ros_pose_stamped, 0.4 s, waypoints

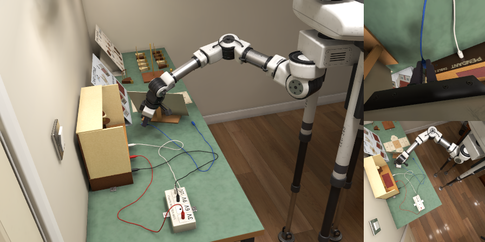R 878 -205 901, 36 -25 -90, 31 94 -14, 10. Base. Camera 767 1101 1680, -4 -86 -52, -99 9 -7
pose: {position: {x: 0.8784, y: -0.2046, z: 0.9010}, orientation: {x: 0.140, y: 0.964, z: -0.102, w: 0.202}}
gripper: {position: 0.0103}
base: {forward: 0.0000, left: 0.0000, turn_left: 0.000}

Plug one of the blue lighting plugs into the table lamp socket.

pose: {position: {x: 0.9153, y: -0.2034, z: 0.8604}, orientation: {x: -0.058, y: 0.968, z: -0.095, w: 0.224}}
gripper: {position: 0.0002}
